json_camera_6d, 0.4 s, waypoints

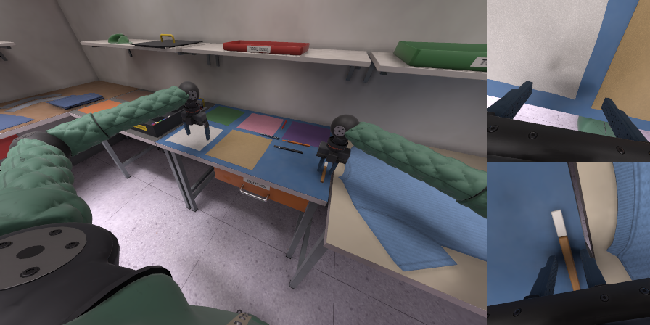R 356 33 711, 0 76 65, 88 31 -36, 37. L -234 -141 831, 0 76 65, 91 27 -31, 110. Base. Camera 1268, 0 -76 -66
{"right": {"position": [0.356, 0.033, 0.711], "rotation": [0.474, -0.574, 0.668, 0.881, 0.310, -0.358], "gripper": 0.037}, "left": {"position": [-0.234, -0.141, 0.831], "rotation": [0.408, -0.597, 0.691, 0.913, 0.265, -0.310], "gripper": 0.110}, "base": [0.000, 0.000, 0.000]}

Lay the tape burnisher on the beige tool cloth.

{"right": {"position": [0.356, 0.033, 0.712], "rotation": [0.474, -0.574, 0.668, 0.881, 0.310, -0.358], "gripper": 0.000}, "left": {"position": [-0.234, -0.141, 0.831], "rotation": [0.408, -0.598, 0.690, 0.913, 0.266, -0.309], "gripper": 0.110}, "base": [0.000, 0.000, 0.000]}
